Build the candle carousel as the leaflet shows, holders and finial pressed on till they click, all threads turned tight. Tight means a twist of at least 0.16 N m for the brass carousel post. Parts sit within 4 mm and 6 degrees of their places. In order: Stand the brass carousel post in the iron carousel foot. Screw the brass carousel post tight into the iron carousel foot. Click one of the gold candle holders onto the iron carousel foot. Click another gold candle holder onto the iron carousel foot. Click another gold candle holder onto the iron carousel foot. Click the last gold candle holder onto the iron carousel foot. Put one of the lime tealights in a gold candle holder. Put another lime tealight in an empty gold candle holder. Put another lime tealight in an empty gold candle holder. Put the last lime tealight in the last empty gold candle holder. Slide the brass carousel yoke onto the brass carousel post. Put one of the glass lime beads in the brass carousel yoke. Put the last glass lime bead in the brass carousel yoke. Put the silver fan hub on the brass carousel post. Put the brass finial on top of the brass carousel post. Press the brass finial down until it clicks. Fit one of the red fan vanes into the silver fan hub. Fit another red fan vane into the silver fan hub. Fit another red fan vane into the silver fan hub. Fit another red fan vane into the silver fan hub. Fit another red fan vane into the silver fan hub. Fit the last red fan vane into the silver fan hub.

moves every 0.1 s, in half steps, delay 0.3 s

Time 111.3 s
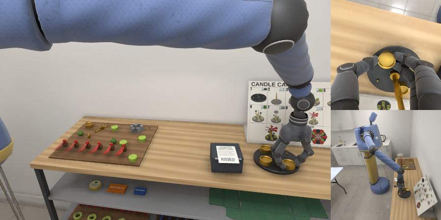C524 R615651444500600500400500506038t500469675i515530677m485529677e550509372

R492436498t500494501i500507501m500506501
R487412493t500496501i500504501m500504501
R463404491
R436412483e512448448
R409442477499498503500
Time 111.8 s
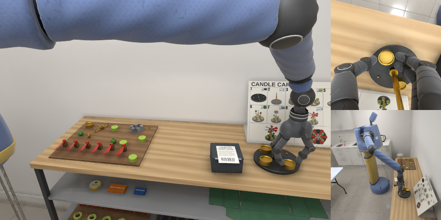C524 R615641444501600500400501506051t500463676i515537677m485536677e552501365

R392474478
R382494490
R379500505t500499500
R380502523e500504504
R385502536e500504525
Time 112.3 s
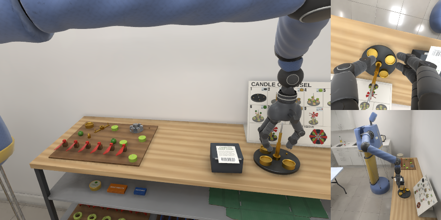C524 R593626439501600500400501505053t500462676i515537678m485537678e554492346

R389500548499498503500e499504539
R392500553e497502552
R392498557e495502560
R394498556
R394500556500498500500
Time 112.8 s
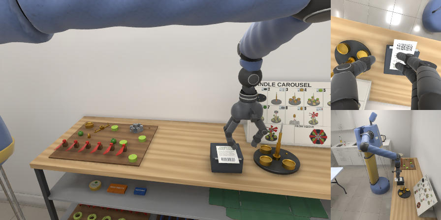C524 R562627448501600500400501504054t500461676i515537678m485537678e554492352

R395500558
R395498558e488506573
R394498556e485504577
R393498559e480510580
R395498558501498502500e477508579
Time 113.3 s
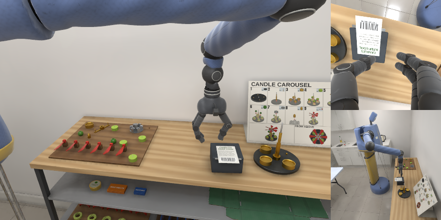C524 R534627464501600500400501503054t500461676i515537678m485537678e551493370

R396498555
R392496557
R396500555e466514583
R394500556e461510586
R393498559500498500500e456514586
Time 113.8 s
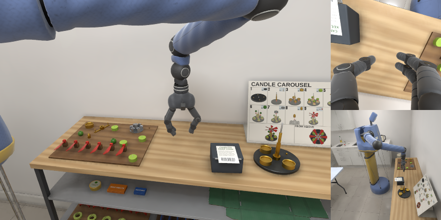C524 R505627480500600500400500503054t500461676i515537678m485537678e544495392

R395498558e452514586
R395498558e447512586
R397496557e444510584
R393502555e442518578
R394498556e438518578
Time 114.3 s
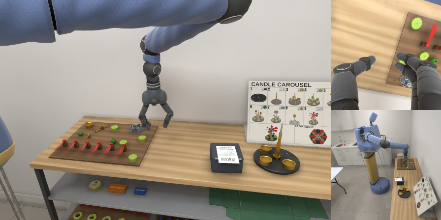C524 R477628496500600500400500502054t500461676i515537678m485537678e531497417

R396498555500498500500e434518575
R397496557e428512576
R395498558e425510571
R394502556e421518569
R395498558503498501500e420514565
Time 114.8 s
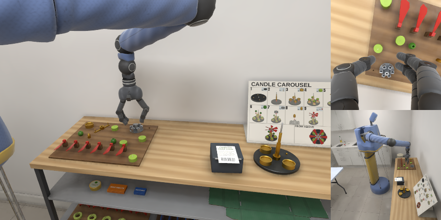C524 R449628512500600499400500501054t500461676i515537678m485537678e512500439

R394500556e416516563
R397496557e410512561
R393500555e403514561
R392498557e394498561
R394500556e385484561
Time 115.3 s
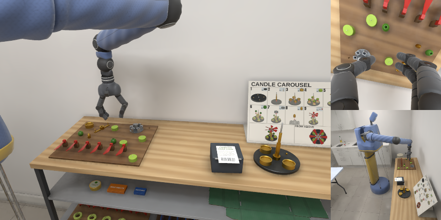C524 R420629528500600499400500500054t500461676i515537678m485537678e488504458

R395498558502498499500e386490550
R399504554e392510540
R426530539e413534528
R455552522e440544515
R483548510
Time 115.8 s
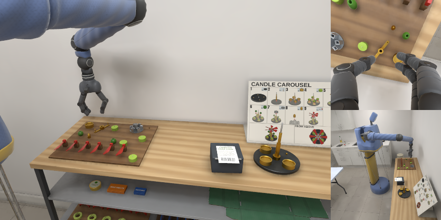C524 R392629544500600499400500499054t500461676i515537678m485537678e458502472

R496534500
R501516497
R500504496
hold
R499498498
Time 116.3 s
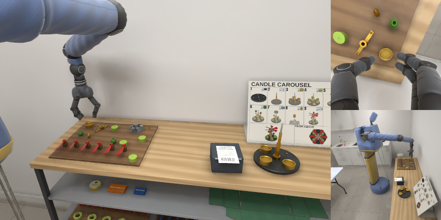C524 R383640548500600499400500499054t500461676i515537678m485537678e449510474

R497500499
R499510498
R499524498
R500534500
R500540500
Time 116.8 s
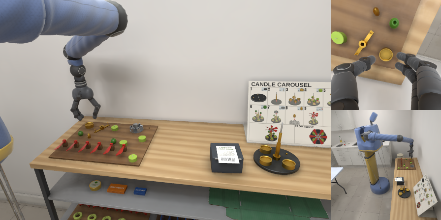C524 R383641548500600500400500499054t500461676i515537678m485537678e449511474

R497534499
R496526497
R499512498
hold
hold
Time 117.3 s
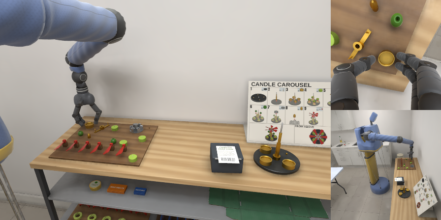C524 R383651548500600500400500499054t500461676i515537678m485537678e447517474

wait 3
R499498498
hold
hold
R499498498t500504500i500496500m500496500
Rt500512500i500488500m500488500
hold
Rt500503500i500498500m500498500
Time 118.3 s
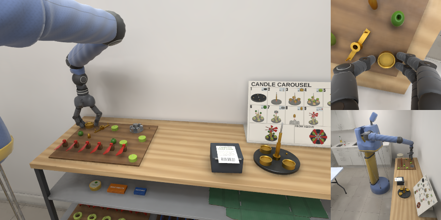C524 R384652548500600500400500499054t500461676i515537678m485537678e447518474

Rt500512496i500492497m500492497
Rt500524491i500483494m500483494
R499496498t500530487i500477492m500477492
R499482498m500477492
R499464498t500530488i500476492m500475492
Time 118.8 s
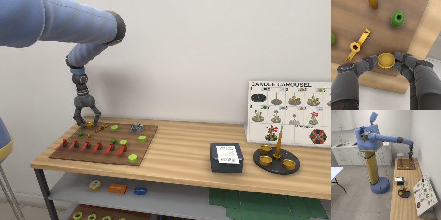C524 R384652548500600500400500499038t500469676i515530678m485530678e447518474

R501438497t500529488e509462504
R507414496500498500500e518444504
R521396493500496500500e538434495
R539394488498494501500e551430488
R563404481498490501500
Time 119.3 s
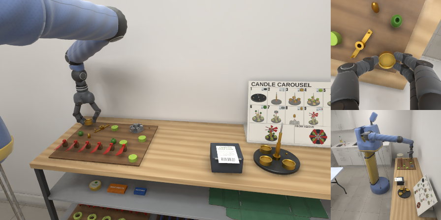C524 R384642548500600500400500499036t500471675i515529677m485529678e451509474

R582422475497486499500
R601442472497482499500
R607462470498480501500
R613478469498480501500e581472457
R613486469497480499500
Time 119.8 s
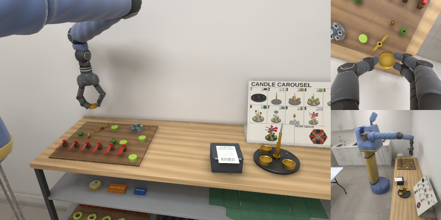C524 R400618544500600501401500490036t500471675i515529677m485529678e471491467

R612488467499480498500
R611486468500482500500
R612488467498482501500e567480451
R613488469497480499500
R612488470499480498500
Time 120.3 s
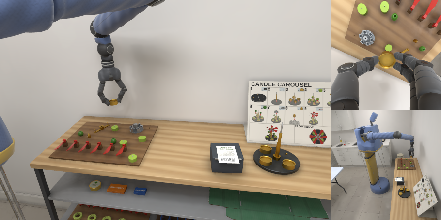C524 R432613536500600501404500471036t500471675i515529677m485529678e495484453

R611490468499480498500
R612486467499480498500e553484448
R613486469500482500500e549478448
R611486468500482500500
R611488468499480498500
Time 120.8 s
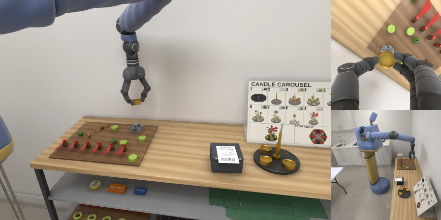C524 R464611528500600500412500453036t500471675i515529677m485529678e512478438

R609488469499480498500
R609486469500482500500
R611488468500482500500e532488455
R615486468501480497500
R611486468501480497500e528500459
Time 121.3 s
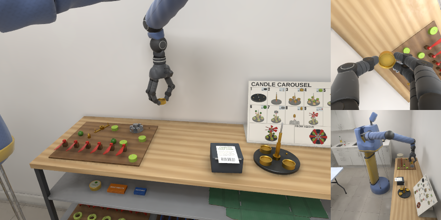C524 R495608519500600500422499437036t500471675i515529677m485529678e524474423

R611488468499480498500e532520455
R611486468499480498500
R614488466499482498500
R613486469499482498500e520522470
R609486469501480497500
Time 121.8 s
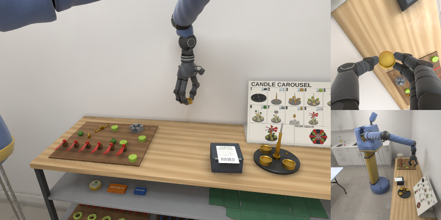C524 R527605511500600500435500424036t500471675i515529677m485529678e533473410

R612488467501480497500
R609486469500480500500t500528489m500474491
R611484468499480498500e506526494
R611486468501482497500
R611488466499482498500
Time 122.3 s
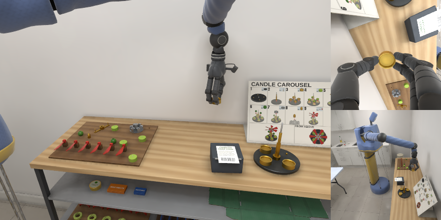C524 R559603503500600500451500413036t500471675i515529677m485529678e538475402

R610486467499480498500
R605486462501480497500e492530523
R601486451501480497500e498536513
R596486433501480497500
R585488423501480497500
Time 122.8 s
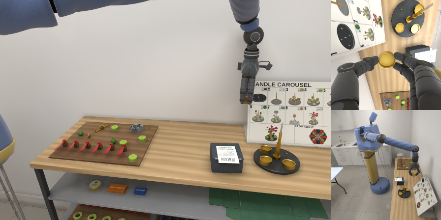C524 R591600494499600500468499405036t500471675i515529677m485529678e538479402

R571500413499480498500
R558518411499482498500e517536472
R541552429499486498500e514560483
R525582450499490498500e502584503
R514596472
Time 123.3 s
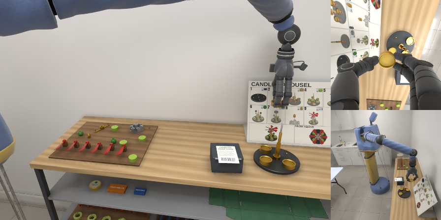C524 R615600475499600500487500401036t500471675i515529677m485529678e543483394

R507600480499498498500
R499600487
R498590492502498499500
R496576493
R494558494
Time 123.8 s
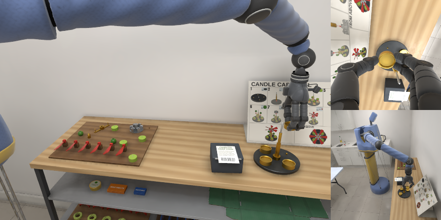C524 R622624465500600499494499400036t500471675i515529677m485529678e542502395

R495538498
R494524497
R494510497
hold
hold
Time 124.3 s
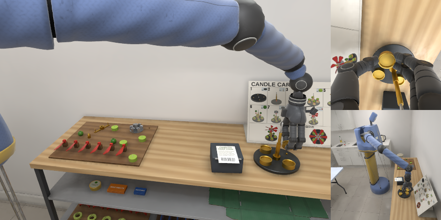C524 R622642464499600500495500400036t500471675i515529677m485529678e539514400

hold
R493506495
R492516493
R492520493
R494516494
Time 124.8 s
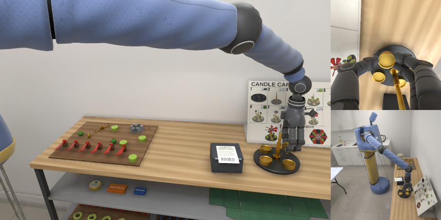C524 R622644464500600500495500400036t500471675i515529677m485529678e538515401

R493512495
R493510495
R493510495
R493514495
R494518497
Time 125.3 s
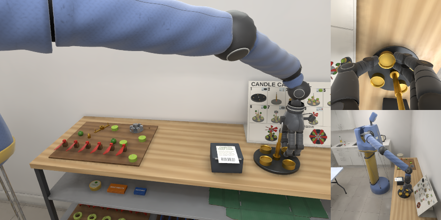C524 R622649464500600500495500400036t500471675i515529677m485530678e536519403

R494520497
Rt500529488m500475492
hold
hold
R493508495t500515495i500488497m500487497
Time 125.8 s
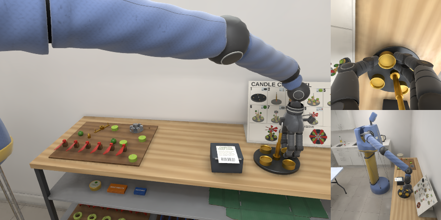C524 R622650464500600500495500400035t500472675i515529677m485530678e534523405

R491504496t500501500i500499500m500500501
R491498496t500499500i500501500m500502501
R493494495t500498500i500502500m500503501
Rt500497500i500503500m500504501
Rt500493500i500506500m500507500
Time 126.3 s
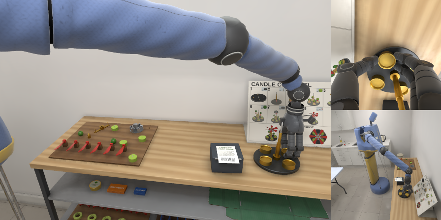C524 R622651464499600499495499400039t500470675i515531677m485531678e535522405

Rt500493500i500508500m500508500
Rt500494501i500505500m500508500
hold
Rm500504501
R491494496
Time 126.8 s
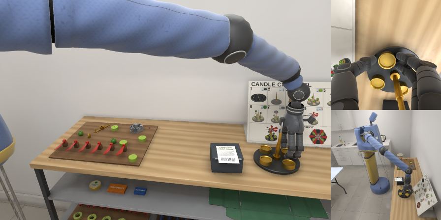C524 R622651464500600500495500400054t500462676i515538677m485538678e536521404

R491484496
R492470493m500499500
R492458493m500497499
R493454492
R493458495i500500501m500498500
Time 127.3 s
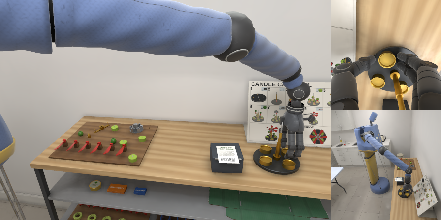C524 R622648464500600500495500400058t500460676i515539677m485542679e538517401

R493468492
R493480495
hold
hold
hold
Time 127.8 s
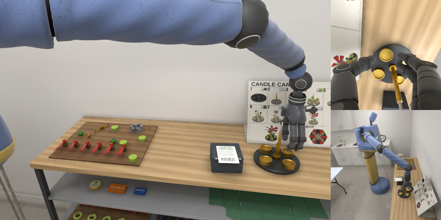C524 R622639464500600500495500400057t500460676i515539678m485539678e541510397

Rt500504500i500495500m500496500
Rt500505500m500495500
Rt500501500i500499500m500499500
Rt500506499i500495499m500495499
R495492496t500501500i500499500m500498500
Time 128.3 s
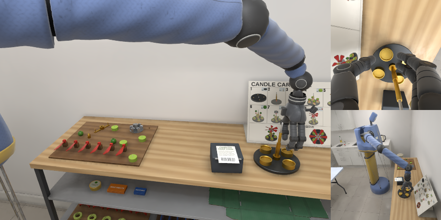C524 R622639464500600500495500400050t500463676i515535678m485536678e541510397

R495480496t500505499i500495499m500496499
R494462497t500499500i500501500m500500501
R493434495i500501500
R491408491t500498501
R487388489
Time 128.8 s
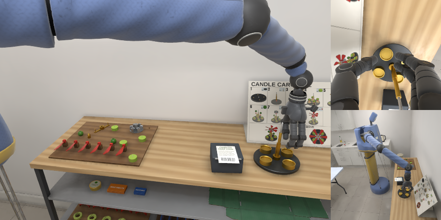C524 R622635464500600500495500400043t500467676i515532678m485533678e542507395

R482380485
R475380480
R465388474
R444422458
R422456442
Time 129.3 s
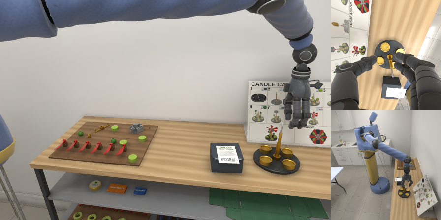C524 R619607461501600501495501400046t500465677i515533678m485534679e548486380

R405490440
R394514449
R388530466
R383532487499502503500
R377534502e502514487
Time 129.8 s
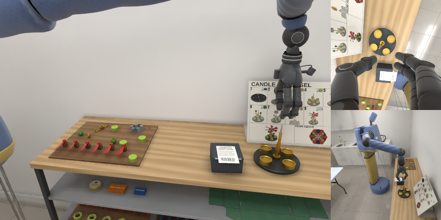C524 R598597448501600500495501400046t500465677i515533678m485534679e553479352

R380534510e501510502
R381532516
R379532517
R383530517
R382532518e498512533
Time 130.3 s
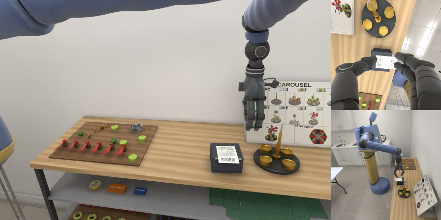C524 R566607448501600500494500400046t500465677i515533678m485534679e553482347

R382532518
R383530519501502502500
R382528518
R383530517e493516554
R382532518e492516559
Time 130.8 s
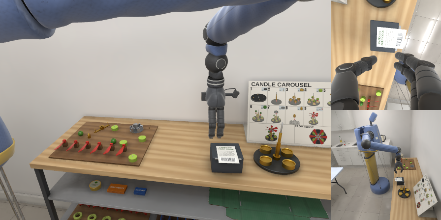C524 R535616453501600500493500400046t500465677i515533678m485534679e553486356

R383530519e489522563
R383530517e485528568
R382530518e482522574
R383530517
R382528518
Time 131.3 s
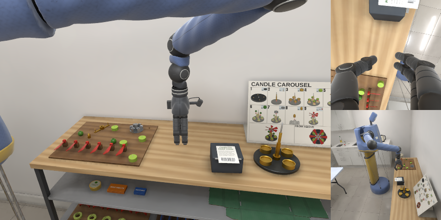C524 R503625458501600500493500400046t500465677i515533678m485534679e550491374

R382532518
R384530518500502500500e463534587
R391528514e464530579
R407524513e464530568
R434524509e473528547
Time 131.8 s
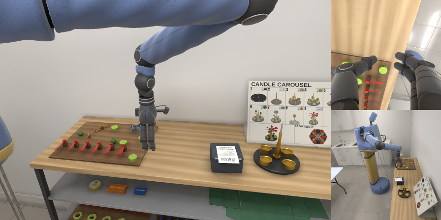C524 R471634463501600500492500400046t500465677i515533678m485534679e541498399

R465522503e488520520
R486514499
hold
hold
hold
